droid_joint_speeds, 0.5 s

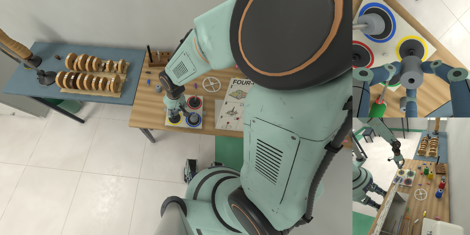R joints -38 24 121 -11 29 -54, 308 256 130, 0 0 -100, -18 98 0, 34, tips 0 -25 146, 22 13 146, -21 12 146. Torso joints 267. Base. Camera 29 216 740, 36 4 -93, 11 -99 0

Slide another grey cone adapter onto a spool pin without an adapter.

[0.03, 0.28, -0.01, -0.12, -0.26, 0.10, 0.87, 0.000, 0.000, 0.000, 0.000, 0.000, 0.000, 0.000, 0.000, 0.000, 0.000, 0.000, 0.000, 0.000]
